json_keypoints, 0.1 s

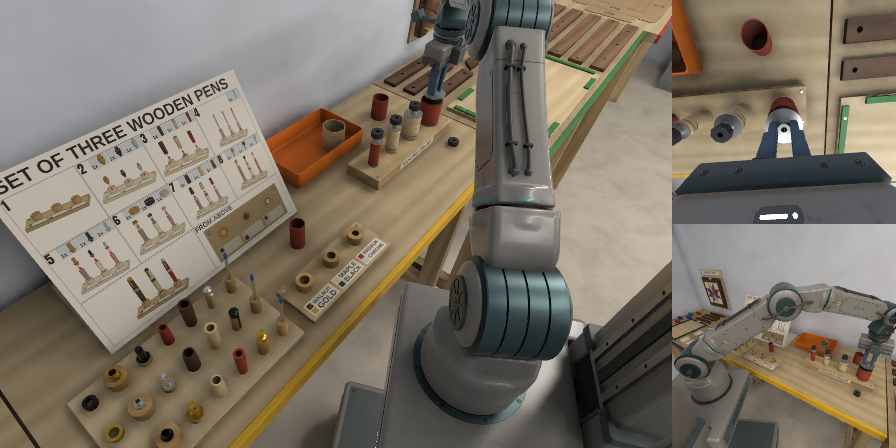R 175 -666 984, 0 -1 -100, -44 -90 1, 17. Base. Camera 217 312 1495, 12 -67 -73, -97 -23 5
{"arm": {"points": [175.1, -665.0, 1104.0, 183.3, -649.3, 983.9, 167.1, -682.6, 984.1]}, "base": [0.0, 0.0, 0.000]}

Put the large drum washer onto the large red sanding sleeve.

{"arm": {"points": [175.1, -665.1, 1093.5, 179.6, -656.9, 973.4, 170.7, -675.2, 973.5]}, "base": [-0.1, 0.0, 0.000]}
